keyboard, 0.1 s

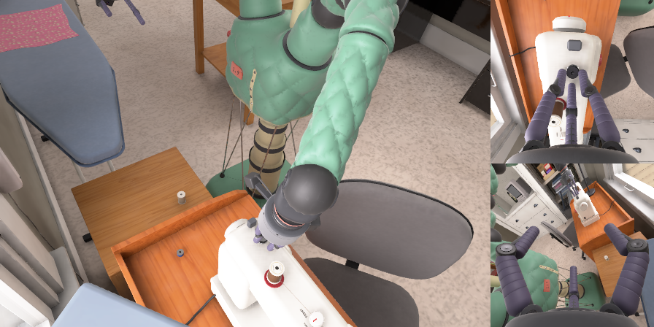R -262 424 870, 56 27 -79, -82 0 -58, 102. L 90 625 337, -13 97 18, 44 -11 89, 24. Camera 1629, 6 76 65, 100 -7 0

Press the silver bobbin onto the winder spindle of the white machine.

L> x9
